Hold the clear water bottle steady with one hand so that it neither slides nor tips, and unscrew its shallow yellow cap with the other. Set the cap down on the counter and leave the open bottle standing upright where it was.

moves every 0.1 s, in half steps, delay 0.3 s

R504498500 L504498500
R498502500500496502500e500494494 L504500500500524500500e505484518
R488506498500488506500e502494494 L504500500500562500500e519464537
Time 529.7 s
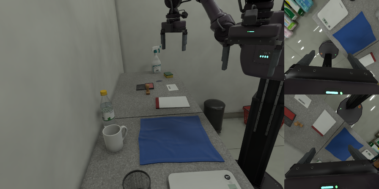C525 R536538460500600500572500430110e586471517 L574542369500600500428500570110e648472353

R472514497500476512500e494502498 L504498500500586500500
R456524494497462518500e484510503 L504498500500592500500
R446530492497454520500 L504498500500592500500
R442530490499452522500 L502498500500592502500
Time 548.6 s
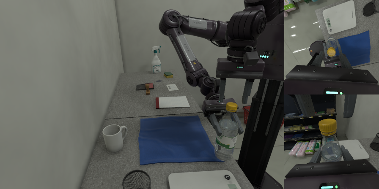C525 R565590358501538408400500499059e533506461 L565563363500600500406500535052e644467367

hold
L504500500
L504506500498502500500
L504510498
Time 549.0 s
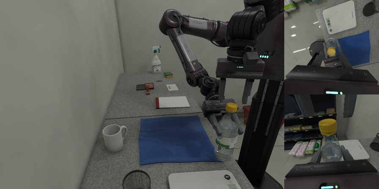C525 R565590357501538408400500499059e533505460 L565563363500600500406500535052e644467367

L504510498
L504510500
L504510500
L504510500
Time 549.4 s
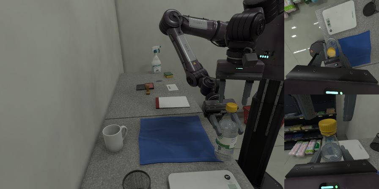C525 R565590357501538408400500499059e533505460 L565564363500600499407500536052e643468367

L504510500
L504508500
hold
hold
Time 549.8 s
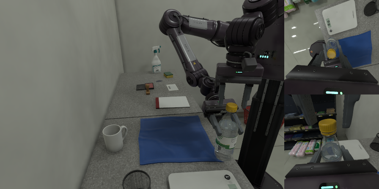C525 R565590357501538408400500499059e533505460 L565567363500600499407500536052e642469366

L504498500500500500460
L504498500500500500460
L504498500500500500460
L504500502500500500460
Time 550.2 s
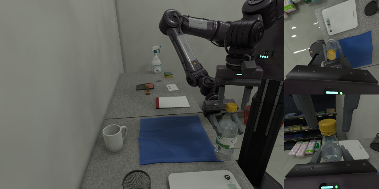C525 R565590357501538408400500499059e533505460 L565568363500600499407500536052e642469366

L504500502500500500466
hold
L504498500500494502500
L504498500500474502500
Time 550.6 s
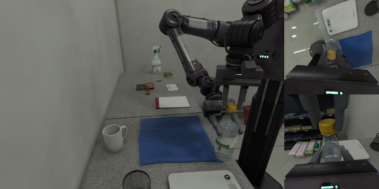C525 R565590357501538408400500499059e533505460 L565568363500600499407500536031e642469366

L504498500500448500500
L502498500500420502500
L502498500500400502500
R504496500500502500500 L504498500500392502500
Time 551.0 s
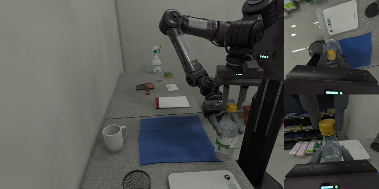C525 R565590357502538408400500498059e533505460 L565568363500600499404500529031e642469365

L504500500500392502500
L502500500500394502500
L502500500500394502500
L502500500500394504500
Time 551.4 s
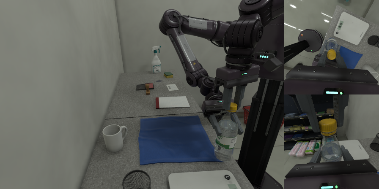C525 R565590357501538407400500499059e533506460 L565568363501600499408500460031e641473360

L502500500498396504500
L504498500498394502500
R504496502 L502500500498394502500
L502500500498394502500e494514494
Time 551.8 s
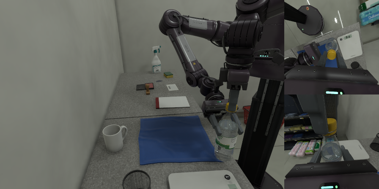C525 R565590357501538407400500499059e533506460 L565568363501600500467500406031e640478354

L502500500498394502500e496504500
L504498500498394502500e496502500
L504500498498394502500e496500504
L504500498498394502500e496498508
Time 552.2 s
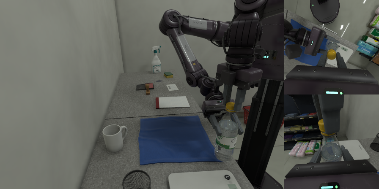C525 R565590357501538407400500499059e533506460 L565568363501600501547500411031e638483350

L504500498498394500500e494504504
L504500500498392500500e492504504
L504500500498392500500e494500508
L504500500498394500500e494500508
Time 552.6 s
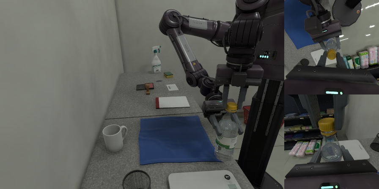C525 R565590357501538407400500499059e533506460 L565568363500600501596500473031e639482350

L504500500498394500500e492504504
L504500498498394500500e492504504
L504500498498394500500e494504506
L504500498500394500500e494504504
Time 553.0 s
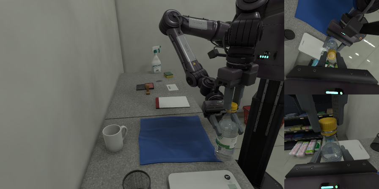C525 R565590357501538407400501499059e533506460 L565568363500600500585500553031e639482350

L506500500500396500500e494502504
L506500500500404500500e492506502
L504498502500422500500
L504494500500456500500
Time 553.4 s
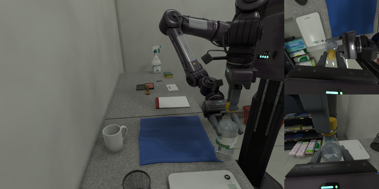C525 R565590357501538408400501499059e533505460 L565567363500600500520500598031e639483350

L504490500e498496506
L504488500e500488512
L504486502e500490512
L504486502e500492510
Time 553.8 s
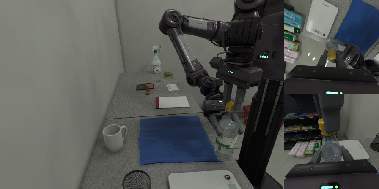C525 R565590357501538407400500499059e533505460 L565567363500600500464500593031e638484349

L504488500e500492510
hold
hold
R502498502 L504496500
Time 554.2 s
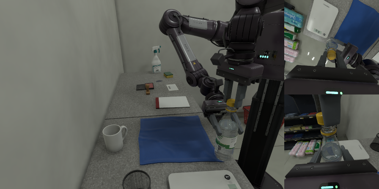C525 R565590357501538407400500499059e533505460 L565564363500600500464500593031e639481351

R494496506500502500500 L504482502
R484496513500508500500 L504470502
R467494527500514500500 L504478502
R449494538498520500500
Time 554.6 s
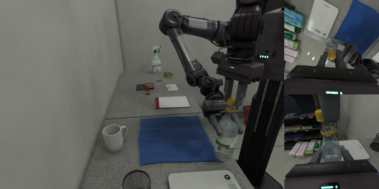C525 R565590357501538407400500499059e533505460 L565564362500600500464500593031e640480352

R428494550498528500500
R416496559500532500500
R412496561500534502500
R412496563500534502500e508502558
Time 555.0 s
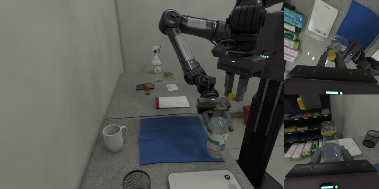C525 R557590363492538408400501509059e533506467 L565560363500600500464500593031e640478353

R412498565500536500500
R410498565500536500500
R410498565500536500500
R410496567500536500500 L504500500
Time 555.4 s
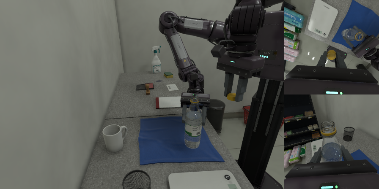C525 R537590377469538413406500534059e534506482 L565560363500600500464500593031e640478353

R412498567500536502500e515506543 L506510504
R412496567500536502500e515506537 L508522508500504500500
R412496567500534500500e517508535 L511544514500508500500
R412496567500534500500 L515566523500510502500
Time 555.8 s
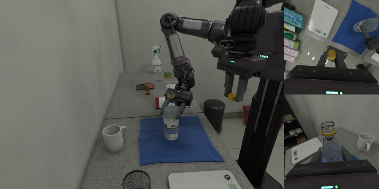C525 R516590391446538425419501558059e538508496 L565560363500600500464500593031e640478353

R412496567500536502500 L517582529500512502500
R410496563500536502500 L517588531500514500500
R408496559500536500500 L517592533500514500500e474540493
R406494555500534500500 L517594533500514502500e474540497
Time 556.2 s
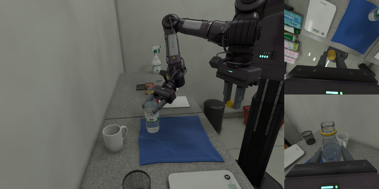C525 R496590406428538442437501578059e541510505 L566570366500600500469500595031e639482350

R404494551500534500500 L519592533500514502500e474544499
R404494547500534500500 L519592531502514500500e472548501
R404492543500534500500 L517590525502512500500
R407496539500532502500 L513588518500508502500
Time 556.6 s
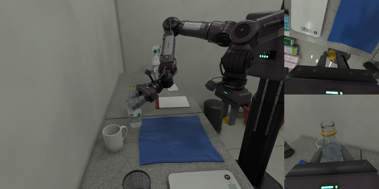C525 R474590419415538463460500592059e542514508 L569591373500600499479501598031e634491347

R419512529500526502500e467486417 L508584510500506502500e476566499
R435526518500518500500e469486405 L504576504e480570497
R460530505e477496417 L504562500e486564496
R484530497500502500500e484502435 L506546500e492554498
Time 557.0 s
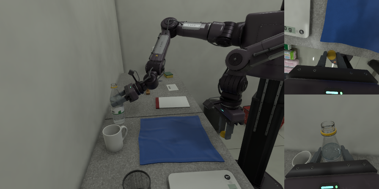C525 R452591430408538486485500599059e538513499 L572612379500600500488500599031e628502347

R498524498e490498442 L506530500e492536502
R504514500e494492448 L504518502
R504504502e495496462 L504508502
hold
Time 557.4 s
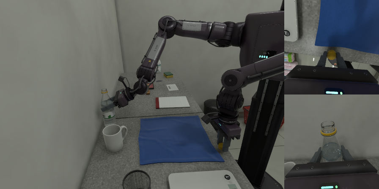C525 R441598432408538494494501600059e533511483 L572626379500600500490500599031e626516346

hold
L502502500
R502496500500500500500 L502500500500500500500
hold
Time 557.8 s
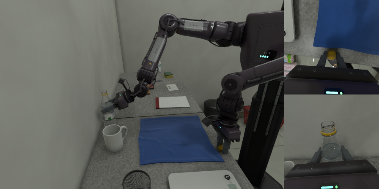C525 R441600432407537494493501600059e532509476 L572629379499600500490500599031e625518346

hold
hold
R504496500500500500500 L504498500
hold
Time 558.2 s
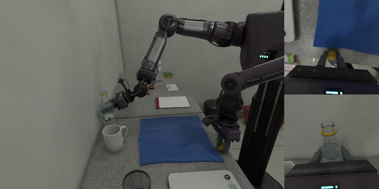C525 R441600432408537494494501600059e532509477 L572629379499600499490500599031e625518346

hold
hold
R504496500500500500533 L502498500500500500517
hold
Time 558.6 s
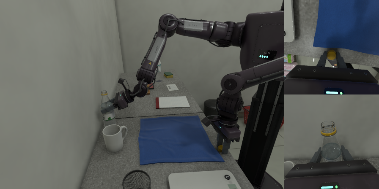C525 R441600432408538494494501600059e532509477 L572629379499600500490500599031e625518346

hold
hold
hold
hold
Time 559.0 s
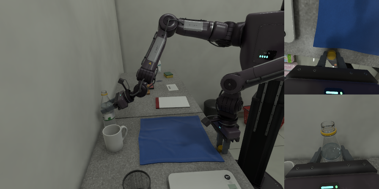C525 R441600432408538494494501600059e532509477 L572629379499600500490500599031e625518346

hold
R510498502 L504494500
R522496503 L504486500
R540486505 L504468498
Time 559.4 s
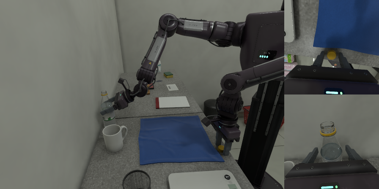C525 R441600432408538494494501600092e532509477 L572629379499600500490500599048e625518346

R560476506 L508446498
R578468507 L516432499
R588462509 L528426497e525454485
R586462507 L534428495e529452485
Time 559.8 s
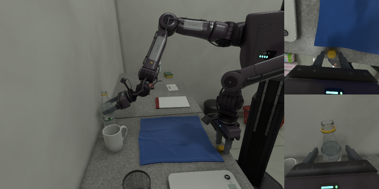C525 R444600432408538494493501600092e533508479 L572627379500600500490500599048e626516345

R578466507 L534434493
R560474506 L526448495
R538482503 L518466497
R520490503 L510484498
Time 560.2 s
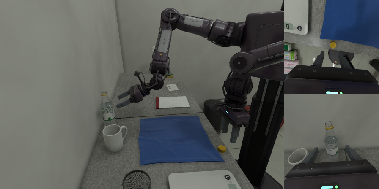C525 R463592433408538493493501600092e537503490 L577610378499600499490500599048e632505341

hold
L502498500
hold
hold
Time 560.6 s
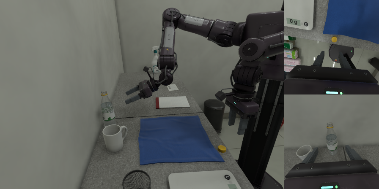C525 R472588434408538494493501600092e539503496 L581602378499600500490500599048e637501339

hold
hold
R504498502 L502500498
hold
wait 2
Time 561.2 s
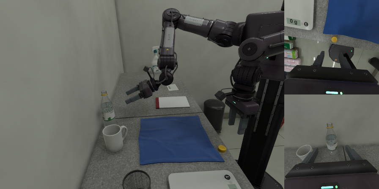C525 R472588434408538494494501600092e539503497 L581602378499600500490500599048e637501339

hold
hold
R502496502
hold
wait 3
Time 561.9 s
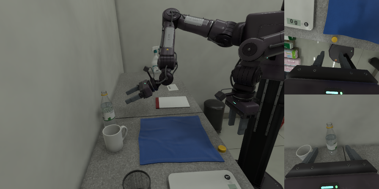C525 R472588434408538494494501600092e540503497 L581602377499600500490500599048e637501339

hold
hold
hold
hold
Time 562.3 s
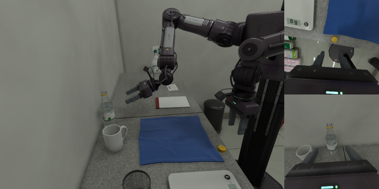C525 R472588434408538494494501600092e540502497 L581602377499600500490500599048e637501339

hold
hold
hold
hold
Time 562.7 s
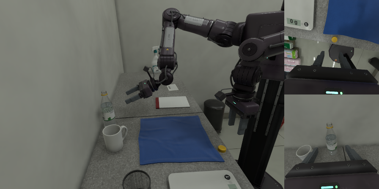C525 R472588434408538494494501600092e540502497 L581602377499600500490500599048e637501339

done
